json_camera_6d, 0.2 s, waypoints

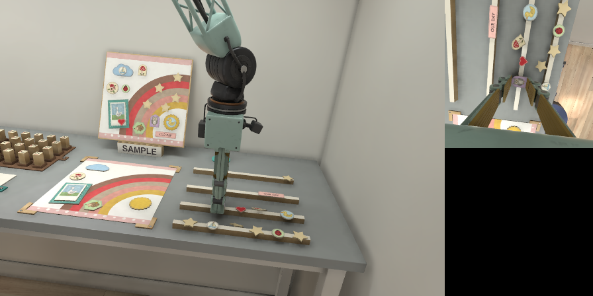R -9 132 774, -8 92 39, -8 39 -92, 43. Camera 464, 8 -92 -39
{"arm": {"position": [-0.009, 0.132, 0.774], "rotation": [0.993, 0.105, -0.045, -0.082, 0.386, -0.919], "gripper": 0.043}}

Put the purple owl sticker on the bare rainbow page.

{"arm": {"position": [-0.018, 0.112, 0.766], "rotation": [0.992, 0.110, -0.056, -0.095, 0.386, -0.917], "gripper": 0.039}}
